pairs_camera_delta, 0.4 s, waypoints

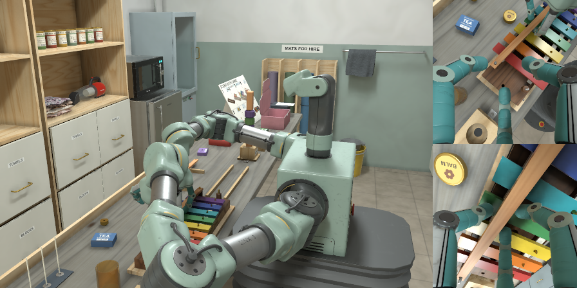R -119 207 1295, -3 94 33, 93 15 -33, 32, tips 0 -25 147, 20 13 146, -20 13 146. L -153 151 1065, -21 48 85, 66 -57 48, 50, tips 0 33 147, 28 -17 146, -28 -17 147. Base. Camera 665, -1 -95 -30

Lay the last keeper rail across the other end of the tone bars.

R: position x=-2 y=-36 z=+15 grip=+2 thumb thumb_x=+0 thumb_y=+0 thumb_z=+0 index index_x=+1 index_y=+0 index_z=+0 middle middle_x=-1 middle_y=+0 middle_z=+0 | L: position x=+0 y=+0 z=+0 rotation rx=-0.1 ry=+0.0 rz=+0.0 grip=+1 thumb thumb_x=+0 thumb_y=+0 thumb_z=+0 index index_x=+0 index_y=+0 index_z=+0 middle middle_x=+0 middle_y=+0 middle_z=+0 | base forward=+0 left=+0 turn_left=+0.0
